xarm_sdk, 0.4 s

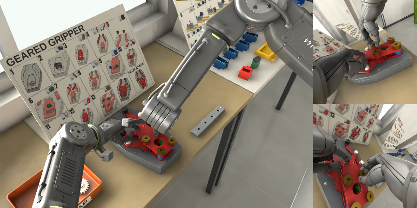R 489 -92 79, 0 0 -100, 54 -84 1, 13, tips 13 27 104, 21 53 105, 4 52 105, -9 35 52, -18 34 47. L 539 -15 54, -21 -27 -94, -21 95 -23, 0, tips 28 -65 79, 24 -94 102, 5 -34 54, -8 -31 49, -19 -31 46. Base. Camera 199 316 701, 40 -56 -72, -80 -59 1
right.set_servo_cartesian([488.8, -92.1, 79.0, 179.7, 0.0, 32.8])
right.set_gripper_position(137)
right.move_thumb(12.5, 27.0, 104.1)
right.move_index(20.5, 52.8, 105.2)
right.move_middle(4.4, 52.3, 105.0)
right.move_ring(-8.6, 34.6, 51.9)
right.move_little(-18.5, 33.7, 46.9)
left.set_servo_cartesian([539.0, -14.7, 53.5, -166.3, -14.9, -171.0])
left.set_gripper_position(0)
left.move_thumb(27.8, -65.3, 79.2)
left.move_index(24.3, -93.6, 101.5)
left.move_middle(4.5, -33.9, 53.7)
left.move_ring(-8.3, -31.3, 49.5)
left.move_little(-18.6, -31.3, 45.8)
base.move(0.0, 0.0, 0.0)

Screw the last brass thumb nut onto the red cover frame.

right.set_servo_cartesian([489.5, -92.1, 76.5, 179.7, 0.0, 32.9])
right.set_gripper_position(110)
right.move_thumb(12.4, 27.8, 104.6)
right.move_index(19.6, 51.8, 105.3)
right.move_middle(5.4, 52.0, 105.5)
right.move_ring(-8.0, 34.8, 51.4)
right.move_little(-17.4, 33.7, 46.5)
left.set_servo_cartesian([538.9, -15.8, 50.7, -167.4, -14.8, -170.9])
left.move_thumb(27.7, -65.9, 79.8)
left.move_index(23.9, -92.3, 102.2)
left.move_middle(4.5, -33.8, 53.5)
left.move_ring(-7.9, -31.5, 49.8)
left.move_little(-18.3, -31.4, 46.3)
base.move(0.1, 0.0, 0.0)
